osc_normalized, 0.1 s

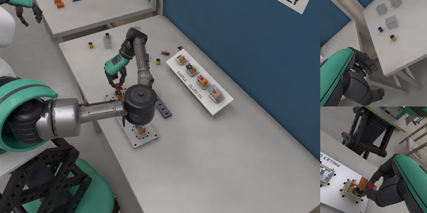R 412 -119 98, -1 1 -100, -93 37 1, 2, tips 16 34 124, 16 58 125, 7 45 63, -11 43 56, -22 41 51. L 376 412 186, 1 0 -100, -97 26 -1, 39, tips 15 -20 124, 21 -74 125, 4 -74 125, -12 -75 122, -28 -77 109. Base. Camera -35 -720 846, 49 40 -77, 65 -76 2

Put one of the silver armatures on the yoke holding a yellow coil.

[0.002, -0.002, -0.031, 0.000, 0.000, 0.000, 1.00, 0.000, 0.000, 0.000, 0.000, 0.000, 0.000, 0.000, 0.000, 0.000, 0.000, 0.000, 0.000, 0.000, 0.000, 0.000, 0.000, 0.000, 0.000, 0.000, 0.000, 0.000, 0.17, 0.000, 0.000, 0.000, 0.000, 0.000, 0.000, 0.000, 0.000, 0.000, 0.000, 0.000, 0.000, 0.000, 0.000, 0.000, 0.000, 0.000, 0.000]
